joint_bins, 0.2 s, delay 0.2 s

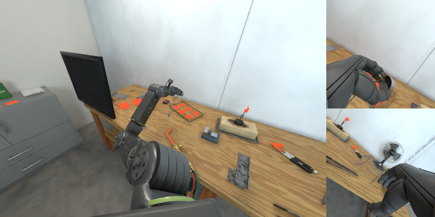R joints 55 65 -48 120 73 -49 11, 522 -180 1022, 26 22 -94, 72 60 35, 46, tips 13 10 105, 18 68 105, 3 69 105, -11 69 102, -23 71 92. L joints 141 139 -93 104 -119 59 -113, 252 724 1077, 88 1 -47, 1 -100 -1, 25, tips 13 -19 104, 21 -58 105, 4 -56 105, -8 -35 47, -18 -35 43. Torso joints 691. Base. Head 83 33. Camera 62 90 1381, 10 83 -54, 99 -12 0

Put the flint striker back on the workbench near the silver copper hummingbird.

128 128 128 128 128 128 128 146 128 128 128 128 128 128 128 128 128 128 128 128 128 128 128 129 119 121 137 134 131 134 34 128 128 128 128 128 128 128 128 128 128 128 128 128 128 128 127 128 128 128 128 128
